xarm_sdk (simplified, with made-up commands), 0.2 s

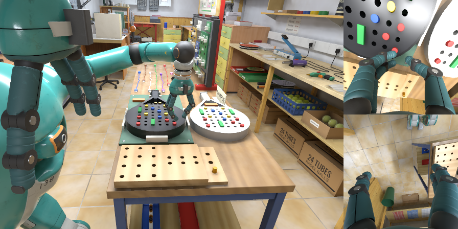R 353 -262 309, 0 0 -100, 0 100 0, 126, tips 0 -75 146, 12 74 147, -12 74 147. L 500 259 83, -1 0 -100, 93 36 0, 18, tips 0 18 145, 12 -17 146, -12 -17 147. Base. Camera 485 -477 445, -2 90 -44, 100 4 4
right.set_servo_cartesian([352.8, -261.8, 309.3, -180.0, 0.0, 180.0])
right.set_gripper_position(850)
right.move_thumb(0.0, -74.9, 145.6)
right.move_index(11.5, 73.6, 146.7)
right.move_middle(-11.5, 73.6, 146.7)
left.set_servo_cartesian([500.3, 259.2, 82.6, -179.8, -0.3, 110.9])
left.set_gripper_position(124)
left.move_thumb(0.0, 18.4, 145.2)
left.move_index(11.5, -17.1, 146.1)
left.move_middle(-11.5, -17.1, 146.8)
base.move(0.0, 0.0, 0.0)

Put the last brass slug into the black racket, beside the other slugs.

right.set_servo_cartesian([352.9, -261.9, 309.2, -180.0, 0.0, 180.0])
left.set_servo_cartesian([514.5, 233.1, 82.7, -179.8, -0.3, 119.9])
left.set_gripper_position(125)
left.move_thumb(0.0, 18.4, 145.1)
left.move_index(11.5, -17.2, 146.1)
left.move_middle(-11.5, -17.2, 146.8)
